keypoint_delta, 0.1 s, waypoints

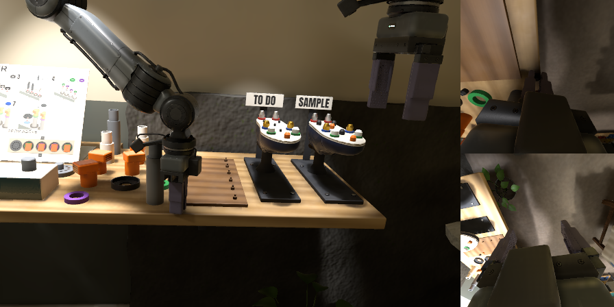R 245 60 521, 0 100 0, 8 0 -100, 94. L -93 330 718, 0 100 0, -17 0 -98, 13. Base. Camera 345, 2 27 96, 100 -6 0

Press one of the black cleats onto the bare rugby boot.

R500500500 L501500501500500512496500486 B500500500
